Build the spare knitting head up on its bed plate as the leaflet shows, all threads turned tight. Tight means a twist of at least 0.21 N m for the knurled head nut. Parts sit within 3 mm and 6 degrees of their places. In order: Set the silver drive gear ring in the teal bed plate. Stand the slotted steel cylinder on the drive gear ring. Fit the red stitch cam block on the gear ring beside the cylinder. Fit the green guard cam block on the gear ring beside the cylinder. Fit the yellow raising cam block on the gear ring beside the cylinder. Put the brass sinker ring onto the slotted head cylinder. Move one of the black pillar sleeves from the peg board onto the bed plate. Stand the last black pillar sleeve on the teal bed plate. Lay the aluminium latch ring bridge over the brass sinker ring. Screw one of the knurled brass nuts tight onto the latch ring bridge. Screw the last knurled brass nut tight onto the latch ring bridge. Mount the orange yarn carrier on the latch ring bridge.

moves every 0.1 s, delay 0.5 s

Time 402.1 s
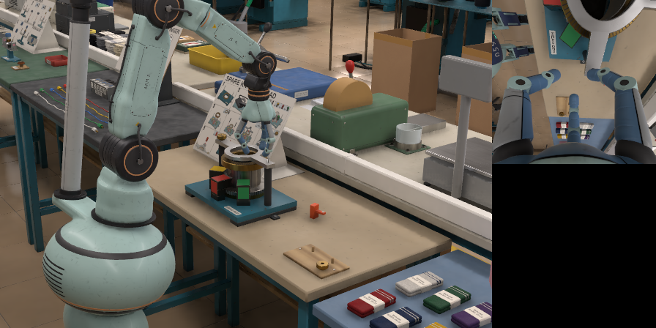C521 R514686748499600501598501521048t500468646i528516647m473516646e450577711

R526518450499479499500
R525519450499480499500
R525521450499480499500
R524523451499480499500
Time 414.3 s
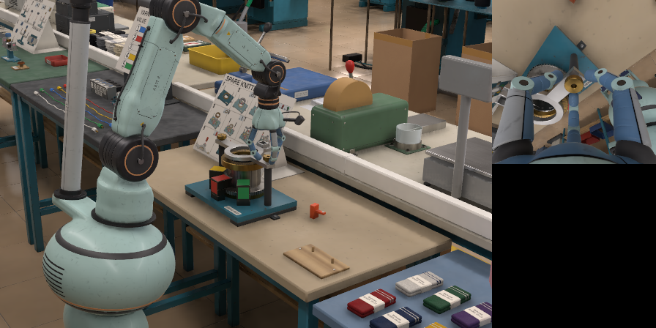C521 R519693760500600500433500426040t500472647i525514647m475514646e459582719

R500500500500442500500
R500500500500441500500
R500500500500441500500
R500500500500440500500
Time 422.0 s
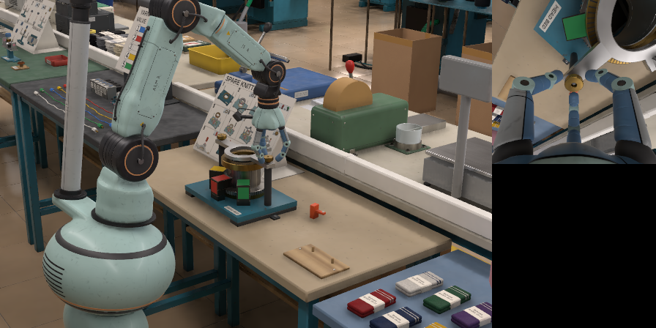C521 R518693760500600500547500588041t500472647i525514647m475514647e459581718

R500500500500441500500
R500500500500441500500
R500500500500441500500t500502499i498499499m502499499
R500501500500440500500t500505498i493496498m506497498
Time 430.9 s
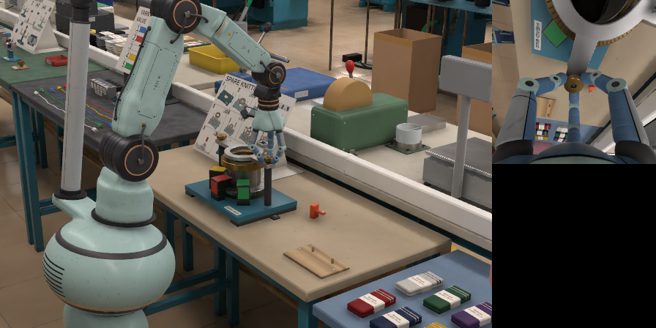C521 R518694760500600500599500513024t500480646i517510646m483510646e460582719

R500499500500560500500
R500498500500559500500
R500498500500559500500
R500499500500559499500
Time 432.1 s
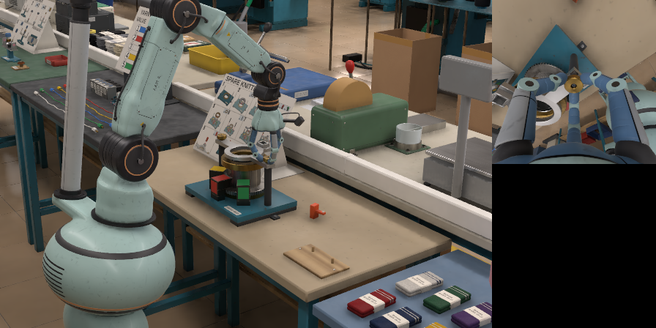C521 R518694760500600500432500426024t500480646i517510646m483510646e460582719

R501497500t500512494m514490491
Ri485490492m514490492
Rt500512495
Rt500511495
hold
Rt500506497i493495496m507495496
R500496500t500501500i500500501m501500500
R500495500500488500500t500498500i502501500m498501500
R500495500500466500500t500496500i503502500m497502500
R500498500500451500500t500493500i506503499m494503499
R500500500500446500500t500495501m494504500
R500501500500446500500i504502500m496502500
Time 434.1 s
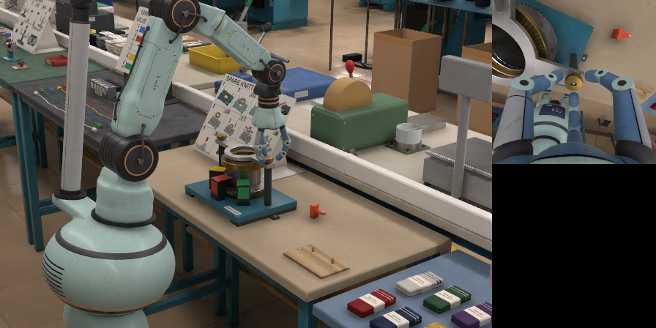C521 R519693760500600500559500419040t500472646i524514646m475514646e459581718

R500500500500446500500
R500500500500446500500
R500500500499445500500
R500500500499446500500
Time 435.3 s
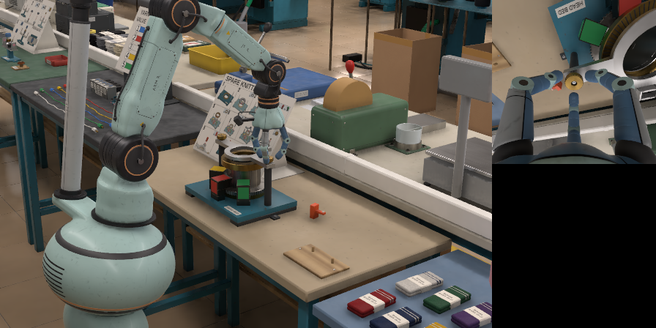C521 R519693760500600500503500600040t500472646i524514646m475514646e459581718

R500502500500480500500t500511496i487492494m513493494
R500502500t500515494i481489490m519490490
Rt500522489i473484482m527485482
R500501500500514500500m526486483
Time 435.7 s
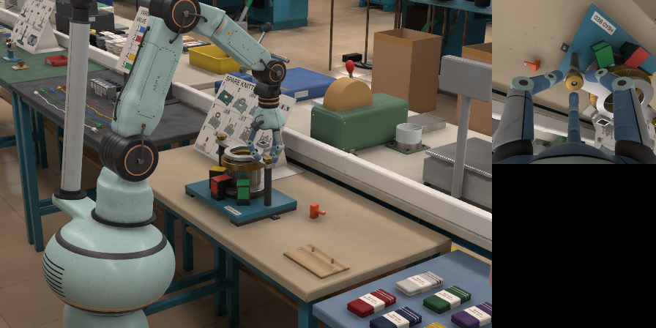C521 R519693760500600500428500569037t500473646i523513646m477513646e459581719

R500501499500537500500
R500501499500552500500
R500501499500556500500
R500500500500558500500i475483482
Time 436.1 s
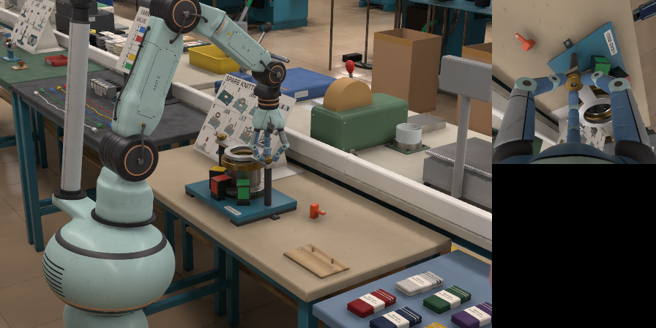C521 R518694760500600500411500546023t500480644i517511643m484509643e460582719

R500500500501558500500
R500501500501558500500
R500501500500558500500
R500500500500558500500
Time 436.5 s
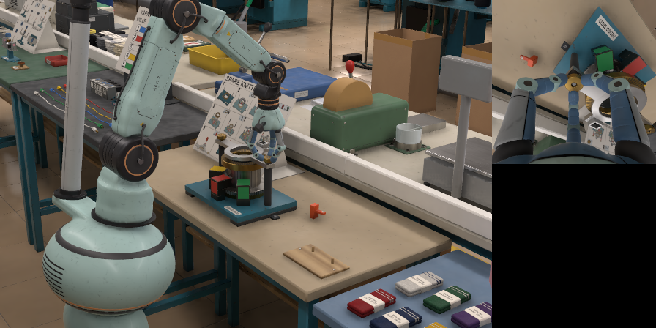C521 R519694760500600500460500592023t500480644i516511643m484509643e460582719

R500500500501558500500
R500501500501557500500
R500500500500558500500
R500500501500557500500
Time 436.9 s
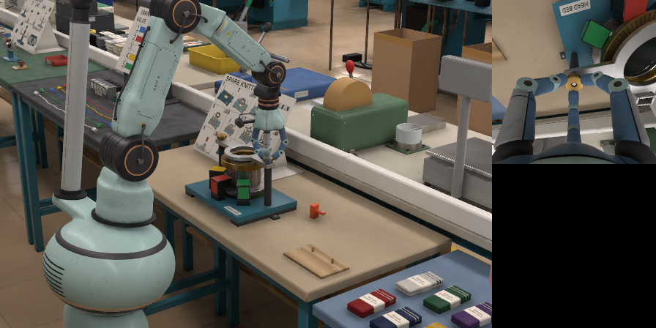C521 R519694760500600500535500594022t500480644i516511643m484509643e460582719

R500500501501557500500
R500500501501558500500
R500500501500558500500
R501500501500544500500
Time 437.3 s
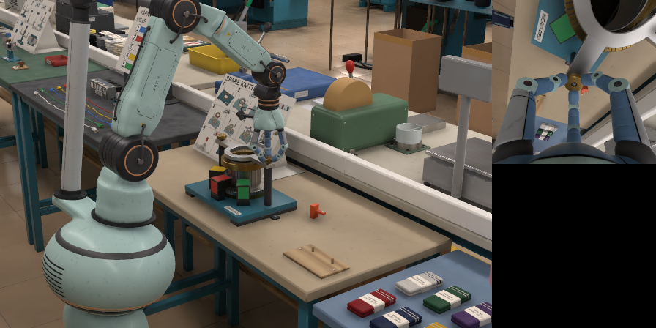C521 R519694760500600500594500533022t500480644i517511643m484509643e460582719

R501500501500521500500
hold
hold
R501500501500516499500
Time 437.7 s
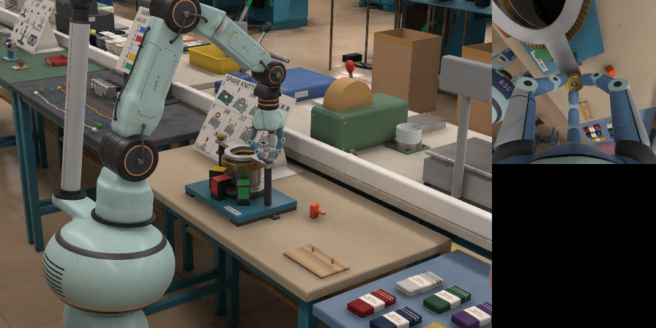C521 R518694760500600500586500449022t500480644i517511643m484509643e460582719

R501500501500533499500
R501500501500539500500
R501500500500540500500i473487482m523483483
R501500500500540500500i472490483m521480484
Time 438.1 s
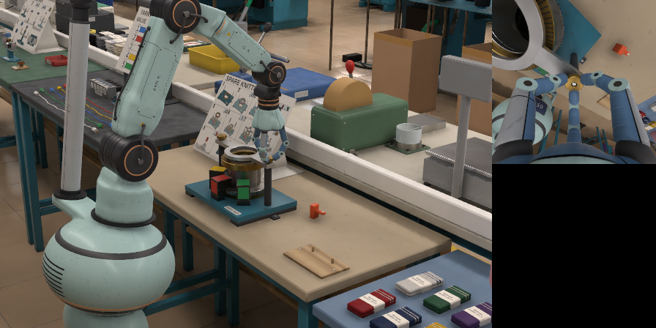C521 R518694760499600500567500426023t500480644i517510643m484509643e460582719

R501500501500537500500i471492483m520479484
R501500500500523500500
R501500500500509499500i470494483m519477483
hold
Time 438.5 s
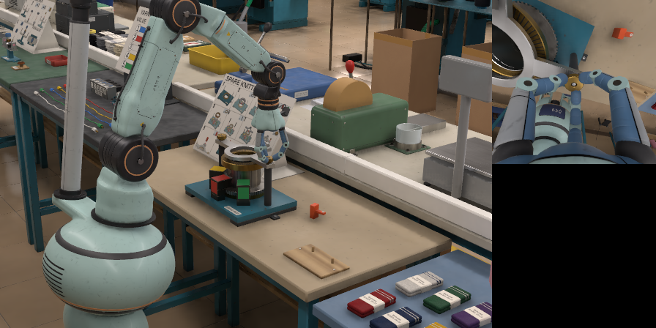C521 R518694760500600500526500404022t500481644i519505643m487513643e460582719

Ri470496483m518475483
R500500500500503500500
R500500500500515500500i469497483m518474483
R500500501501525500500
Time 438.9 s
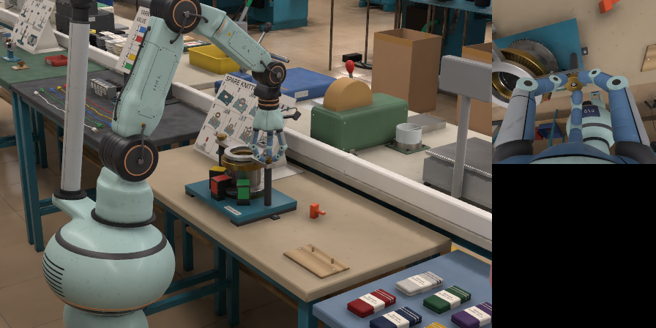C521 R518694760500600500484500401022t500480644i518504643m487514643e460582719

R500500501500519500500i469498483m517473483
R501500500500508500500
Rt501520489i468499483m517472482
hold
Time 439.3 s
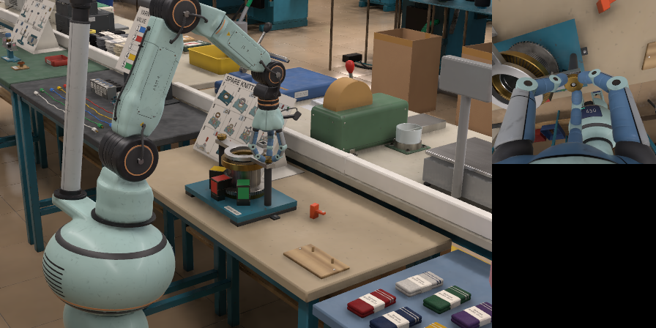C521 R518694760500600500479500402022t500480644i518505643m487513643e459582719

Rt501515492i475496487m516478486
R500500501t500505498i492499497m506493497
Rt500499500i501500500m500501500
Rt500497500i502502500m497501500
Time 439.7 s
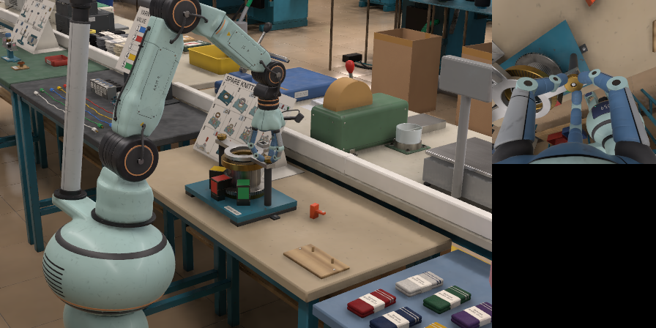C521 R519694760500600500459500409022t500480644i517505643m486514643e460582719

Rt500497500
hold
Rt500499500i500501500
Rt500501500
Rt500501500
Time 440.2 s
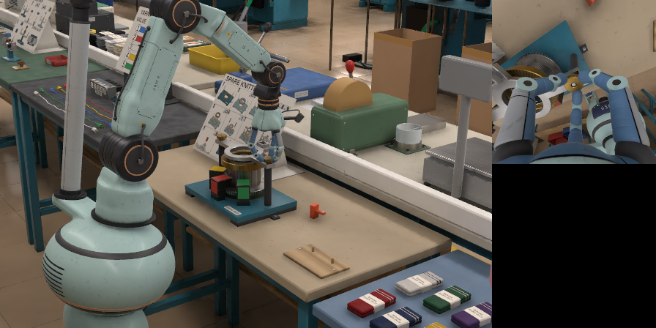C521 R519694760500600500459500409027t500479644i520506644m485516644e459582719

hold
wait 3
R500502500
hold
hold
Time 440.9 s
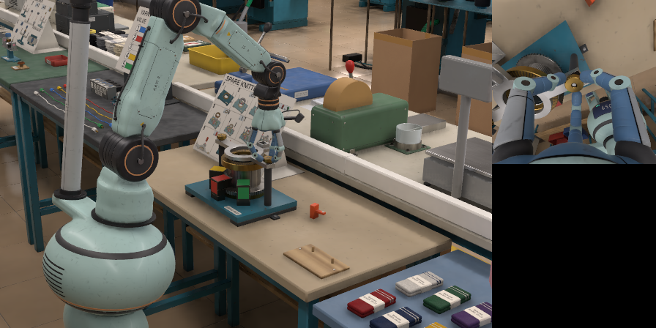C521 R519694760500600500458500409029t500478644i521507644m483516644e460582719

hold
R500490500
R502480499500498500500t500498500i502501500m499501500
R511477492500487500500t500497500i503502500m498501500
R522482485500474500500t500495502i504504502m494501502
R531496484499465500500t500495502i504505502m493500502
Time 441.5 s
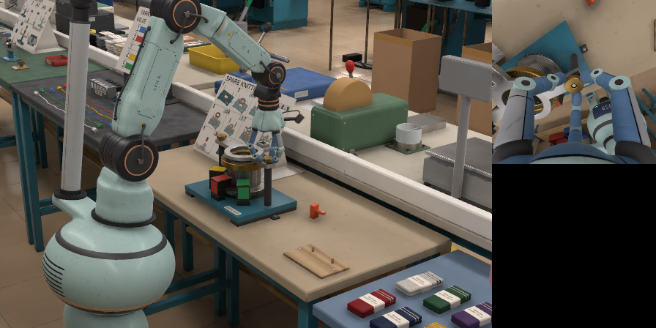C521 R519694760500600500458500409029t500478644i520507644m483515644e460582719

R537510485499461500500t500495502i503505502m494500502
R538524489500460500500i502504501m496500501
R538534493500460500500i502503501m497500501
R536540498500463499500t500499500
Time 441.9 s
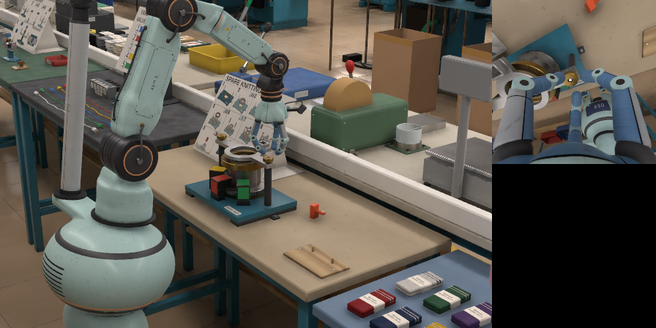C521 R523686757500600501477501403034t500475645i523509644m481516644e458581716

R533544501500466499500
R528546503500471499500
R522544504500479499500
R513535503500488499500
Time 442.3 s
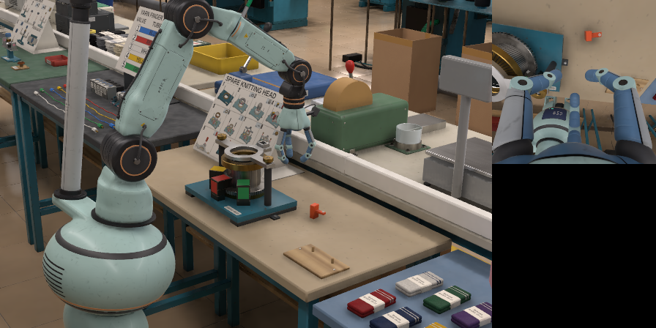C521 R540695752499600500536500407044t500470647i526514646m474516646e472588720

R505524501500494499500
R501511500
R499503500
hold
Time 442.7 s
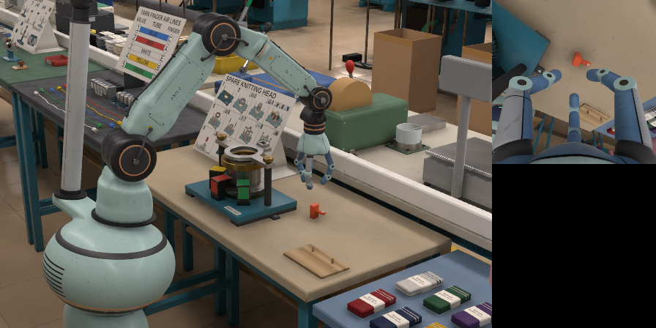C521 R552714752499600500572501430046t500469646i527515646m474516647e488600725

R500500501
hold
hold
hold
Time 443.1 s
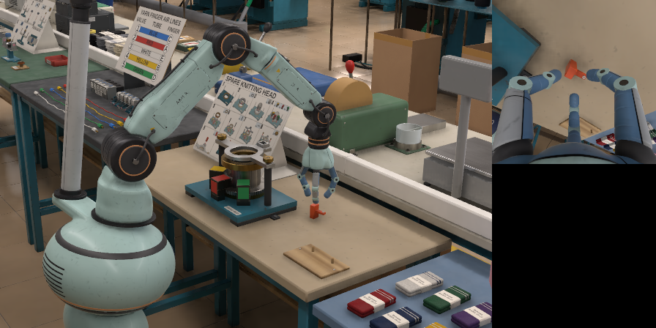C521 R553720753500600500575500434046t500469646i527515646m474516647e491604726

R500510500500501500500
R500519501i499500500m500499500
R499522501500501500500t500504499i494497498m505496498
R500519501t500501500i499500500m500499500
R499512500t500505499i494496498m507496498
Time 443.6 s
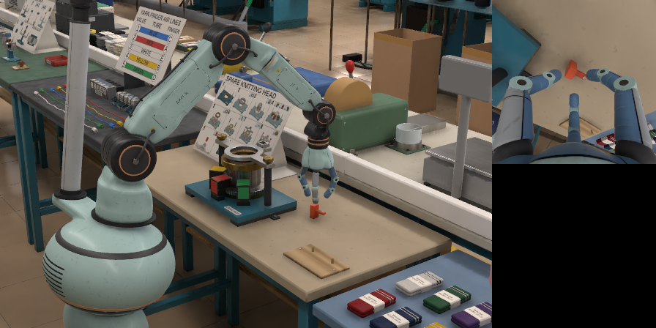C521 R553720753500600500575500434046t500469646i527515646m474516647e491603727

Rt500499501i501500501m499501501
R500500500i502501501
Rt500504500i498499501m503499501
Rt500512500i491495501m509495501
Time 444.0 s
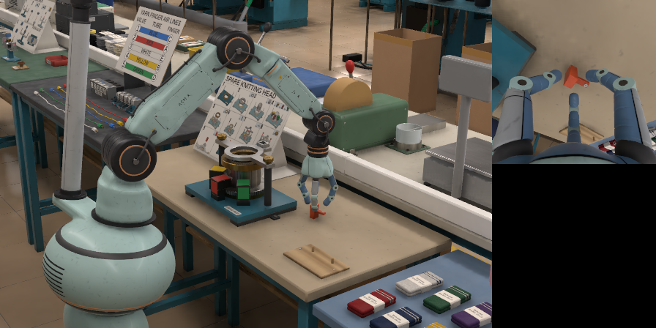C521 R553729753500600500574500433040t500472646i524514645m476514646e494608728

Rt500512500i490494500m510494500
Rt500507497i491495496m509495496
Rt500501500i496498500m501499500
Rt500509496i490494495m511494495
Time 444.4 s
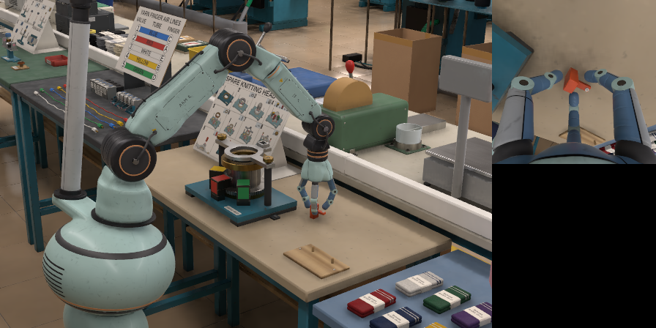C521 R553730753500600500574500433039t500472647i524514646m476514646e494608728

Rt500516493i483490491m517489491
Rt500518491i481488487m521487487
Rt500516493i484489490m517489490
Rt500514493i486490491m515490491
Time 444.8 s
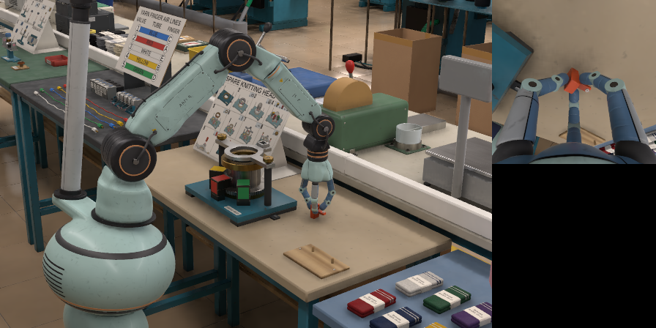C521 R553730753500600500574500433020t500481646i515509646m485509646e494608728

Rt500513494i488490493m513491492
Rt500512495i489491494m512491493
Ri490491494m511492493
R500498500t500511495i491492494m510492494
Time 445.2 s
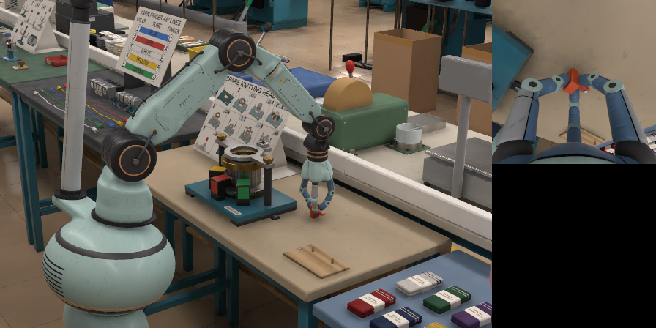C521 R553730753500600500574500433016t500483646i513509645m487508646e494608728

R499489500500498500500t500510495i492492495m509492495
R498478502500494500500m508493495
R494468506500481500500i493492495
R490464511500467500500i493493496
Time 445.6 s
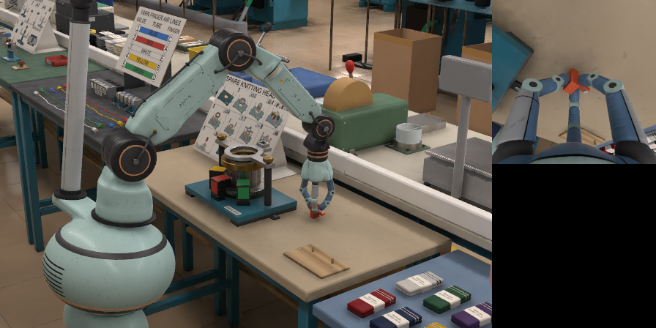C521 R553730753500600500574500433017t500483646i514508646m486508646e494608728

R487466513500459500500i492492495m509492495
R487472514500457500500t500512494i490491494m510491494
R487476514500457501500t500514493i488490492m512490492
R487478515500456501500i488489492m513490492
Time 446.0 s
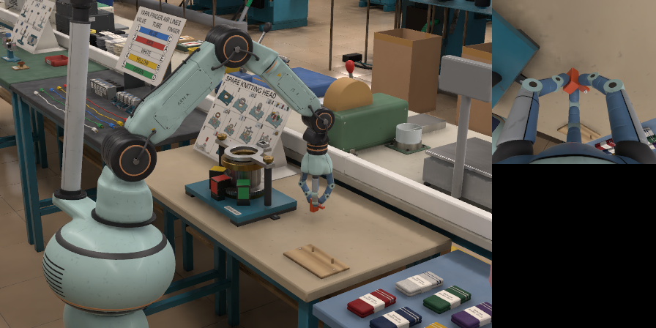C521 R552721754500600500583500444017t500483646i514508646m486508646e490603727

R487479514500456500500t500514493m513489492
R487480514499457500500t500515493i487489492m513489491
R487481514499457500500
R487481514500456500500i488489492
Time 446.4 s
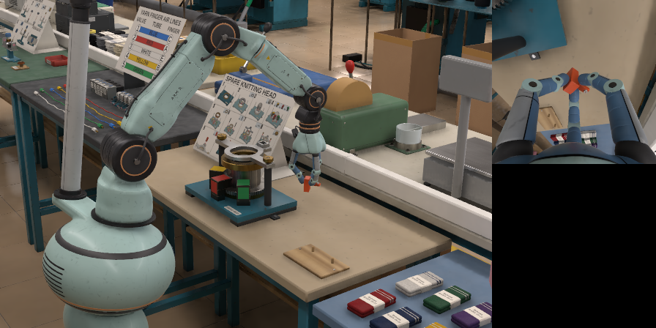C521 R546708760500600500600500505017t500483646i514508646m486508646e482596727

R487482514500456500500
R487483514500457500500
R487484514500457501500
R487484514500456501500
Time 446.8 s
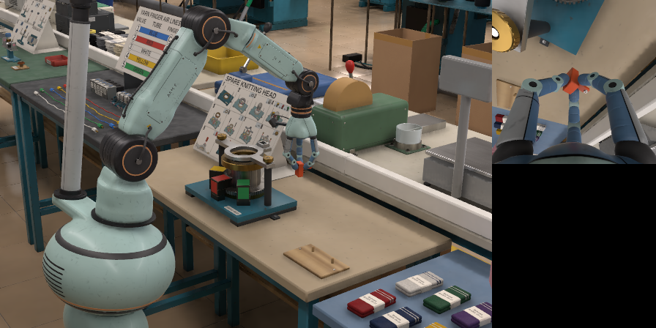C521 R541699767500600500576500565016t500483646i514508645m486508646e476592727

R487485514500456500500
R487486514500456500500
R487488514500457500500i489488493m512488492
R487489514500457500500
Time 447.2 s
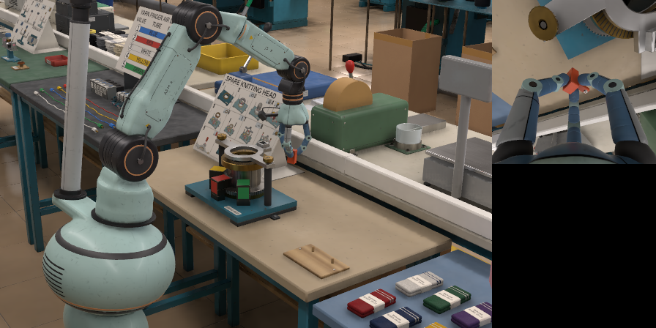C521 R535692773500600500519499598016t500483646i514508645m486508646e471590727

R487490514500457500500
R487491514500456500500
R487493514500457500500t500515493i489489493m511489493
R487495514500456500500
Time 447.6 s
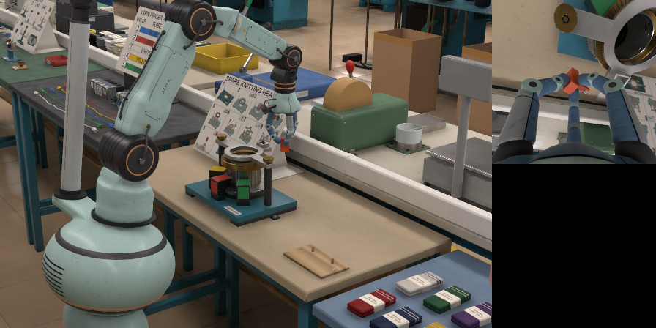C521 R529685779500600501454499589016t500483646i514507645m486508646e468588728

R487497514500456500500t500514493i490490494
R487498514500456500500i491490494m510490493
R487500514500457500500i491492494
R487503514500459500500t500513494i492494495
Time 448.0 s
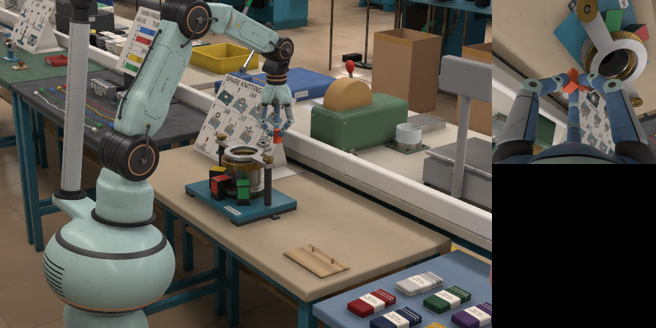C521 R523681786500600500406500534017t500483646i514507646m486507646e465587729

R490506511501467500500
R493507507501477500500
R497504503500489500500
Rt500511495i494496497m508491495
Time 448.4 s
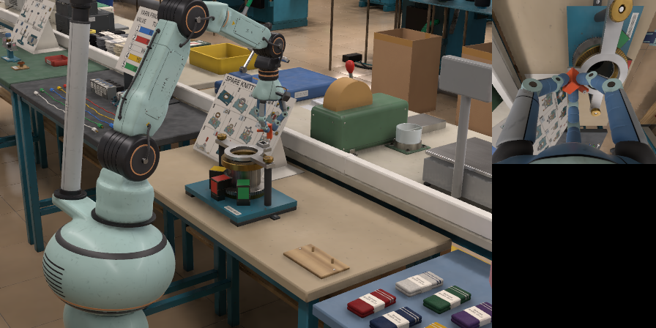C521 R518681791500600500403500477016t500483646i514505645m485507646e463587731

Rt500510495i496497498m506492496
hold
Rt500511495i496497498
Rm508492495
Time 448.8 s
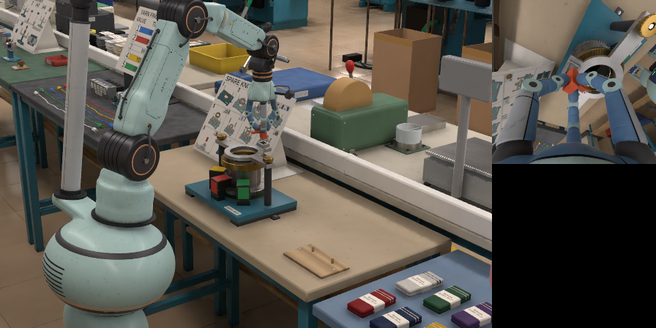C521 R514683795500600500417500444016t500483646i514505645m485507646e463588732

hold
Ri495496497m509491494
R500500500499499500500t500511494
R501501501497496503500m510490494
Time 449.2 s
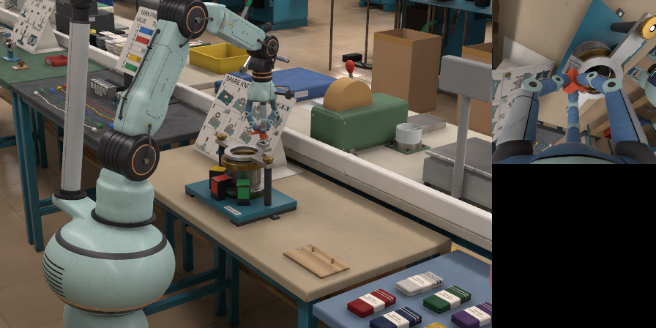C521 R514683795500600500417500444017t500484646i514506646m484507646e463588732

R502502502494494506500i494496497
R504502503492493507500t500512494i493495496m512489492
R503502503492492507500t500513494i492494496m513488492
R502502503493493507500i491494495m514488491
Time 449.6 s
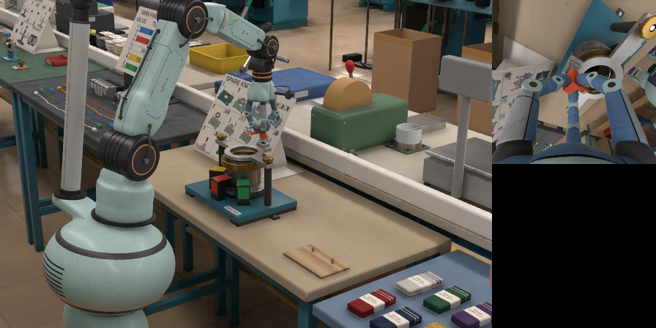C521 R514683795500600500418500443016t500484646i514506645m484508646e463588732

R501501502495496505500t500514493m515487490
Rt500513493
Rm514488491
Rt500513494
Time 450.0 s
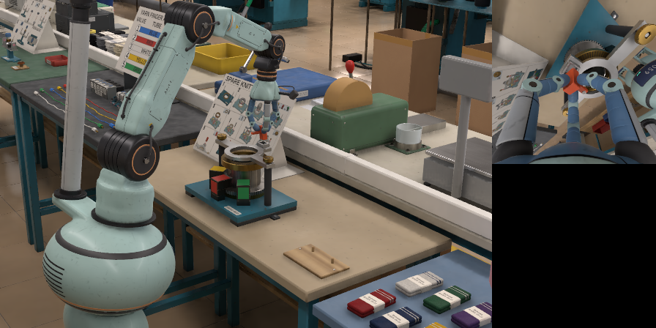C521 R515684795491599489425486436016t500484645i513506645m484508646e468593739

hold
hold
R500496500500501499500i492495496
R500493500500503499500t499512494i493495496m513488491
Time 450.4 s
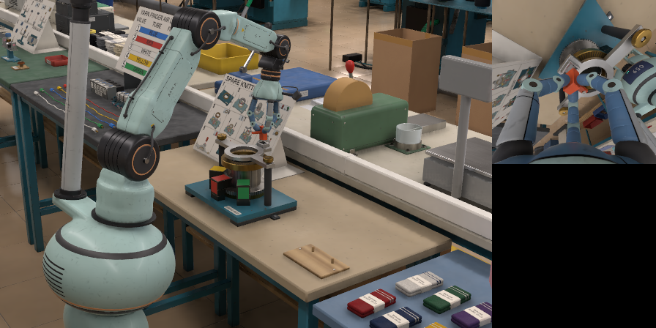C521 R515684796487598484428480434016t500484645i513506645m484507646e471597742

R499492500500503500500i493496497
R500493500499503500500m513489492
R500496500t499512494i494496497
hold
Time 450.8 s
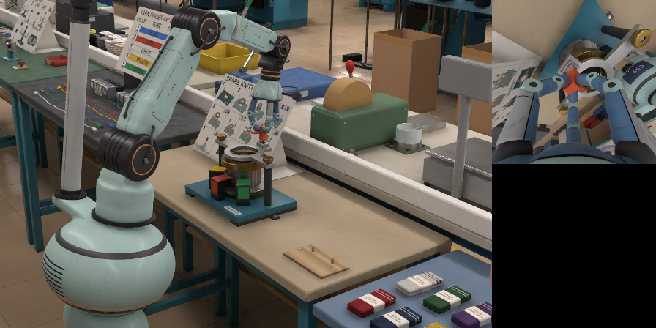C521 R516683796487598484427480434016t500484646i513506645m484508646e470596741

hold
hold
R499500501 B500498500
R499500502 B500497500
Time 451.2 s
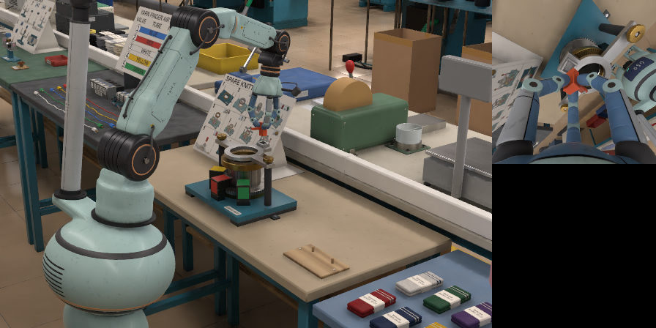C521 R515680796487598484425480437016t500484646i513507646m484508647e470596741

R498500503t499512494i493496496m514488491 B500496500
R497500504 B500495500
R496500506 B500494500
R496500506 B499492500
R495500507t499513493i492495496m515488490 B499491500
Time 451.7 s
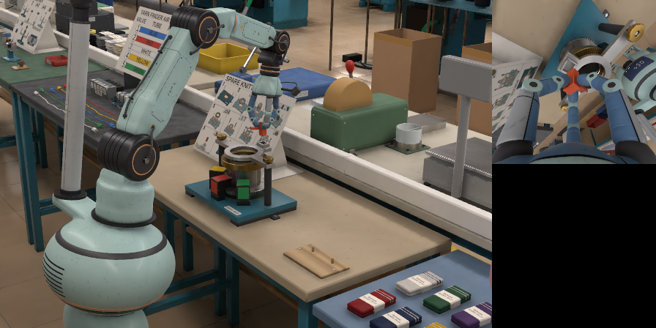C521 R515680796487598484425480437016t500484646i513507646m484508647e470596741

R494499507t499513493 B500490500
R493499509t499513493 B500489500
R493500510t499513493i491495496m516488489 B500488500
R493500510t499514493 B500487500
